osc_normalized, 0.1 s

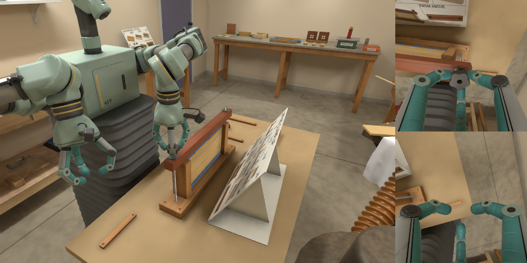R 394 -360 268, 29 -11 -95, -69 -72 -12, 40, tips 0 -28 132, 24 13 133, -24 14 133. L 470 -139 251, 0 1 -100, 61 -79 0, 34, tips 0 23 147, 23 -15 146, -21 -12 147. Base. Camera 837 -619 651, -44 75 -50, 86 50 0

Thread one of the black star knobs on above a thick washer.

[0.000, 0.000, 0.000, 0.000, 0.000, 0.000, 0.44, 0.000, 0.000, 0.000, 0.000, 0.000, 0.000, 0.000, 0.000, 0.000, 0.000, 0.001, -0.014, 0.000, 0.000, 0.000, 0.73, 0.000, 0.000, 0.000, 0.000, 0.000, 0.000, 0.000, 0.000, 0.000, 0.000, 0.000, 0.000]
